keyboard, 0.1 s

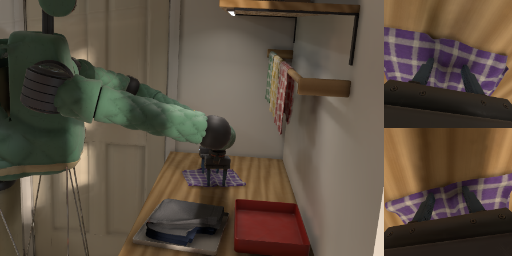R 142 715 1935, 0 100 0, -99 0 -11, 59. L 121 715 2098, 0 100 0, 99 0 11, 59. Base. Camera 1529, 1 23 97, 100 -5 0

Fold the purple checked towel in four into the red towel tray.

R> x1
